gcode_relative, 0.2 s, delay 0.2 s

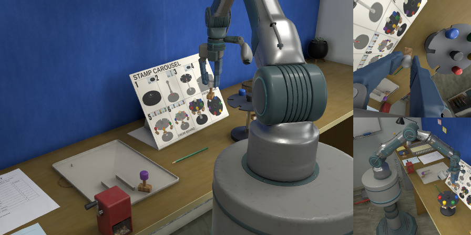R 607 -298 222, -1 1 -100, -85 -52 0, 24. Base. Camera -465 636 755, 74 -52 -43, -58 -81 -1

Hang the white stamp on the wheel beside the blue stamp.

G91 G1 X-6.7 Y-6.9 Z-16.0 A-0.1 B0.0 C1.2 S0.0
